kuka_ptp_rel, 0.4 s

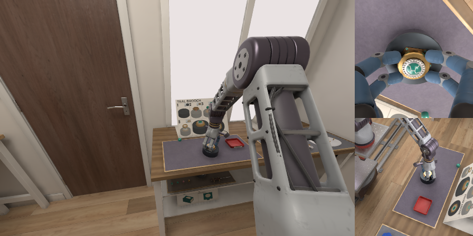R joints 13 36 96 0 48 -143, 880 -128 850, 0 0 -100, -64 76 0, 33, tips 18 -25 131, 18 24 131, -18 25 131, -18 -25 130. Torso joints 328. Camera 328 175 1332, 89 -14 -43, -16 -99 0

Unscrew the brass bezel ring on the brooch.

PTP_REL {A1 -0.01, A2 -0.01, A3 -0.07, A4 0.03, A5 0.03, A6 -18.72}
GRIP(36.8)
SET_thumb({thumb_x 0.1, thumb_y -6.2, thumb_z 2.0})
SET_index({index_x 0.0, index_y 8.5, index_z 3.0})
SET_middle({middle_x 0.0, middle_y 9.5, middle_z 3.5})
SET_ring({ring_x 0.0, ring_y -10.3, ring_z 3.4})
